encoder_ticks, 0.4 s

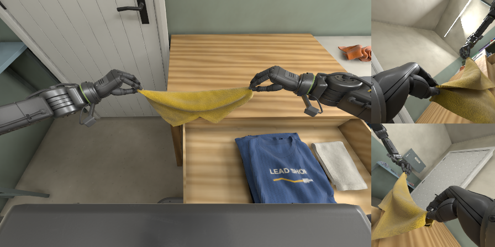R joints 81 83 -94 111 -8 32 86, 480 -226 300, 32 59 -74, 35 65 67, 0, tips 12 33 105, 19 44 106, 3 43 107, -11 38 102, -23 40 92. L joints 85 79 -104 123 32 18 45, 467 152 309, 41 -66 -63, -33 54 -77, 0, tips 12 -33 105, 17 -43 106, 4 -41 106, -11 -38 102, -23 -40 92. Torso joints 661. Base. Head 0 57. Camera 123 0 636, 54 0 -84, 0 -100 0
2970,2991,981,3313,1958,2414,3024,0,12,33,105,19,44,106,3,43,107,-11,38,102,-23,40,92,3020,2950,867,3449,2416,2252,2555,0,12,-33,105,17,-43,106,4,-41,106,-11,-38,102,-23,-40,92,661,0,0,2048,2048,2700

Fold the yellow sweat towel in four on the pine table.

2951,2874,957,3161,2002,2436,2954,0,14,49,100,17,36,103,4,37,103,-11,38,102,-23,40,92,2894,2876,946,3358,2546,2267,2392,0,14,-48,100,16,-33,102,4,-37,103,-11,-38,102,-23,-40,92,660,0,0,2048,2048,2700
